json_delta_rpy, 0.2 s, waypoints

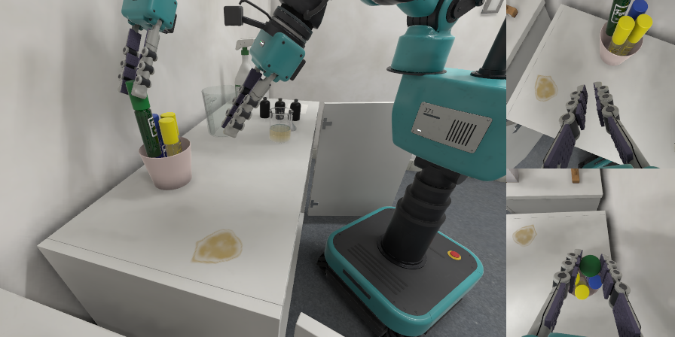R 891 -197 1031, 44 23 -87, 47 -88 0, 29. L 753 -75 970, 48 -26 -84, -23 -96 16, 13. Camera 908 294 1123, -40 -75 -53, -88 48 -2

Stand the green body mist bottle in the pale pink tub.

{"right": {"position": {"x": -5.1, "y": -2.6, "z": -46.0}, "rotation": {"roll": 0.0, "pitch": 0.2, "yaw": 0.5}, "grip": 0.00}, "left": {"position": {"x": 0.1, "y": 0.0, "z": -0.2}}}
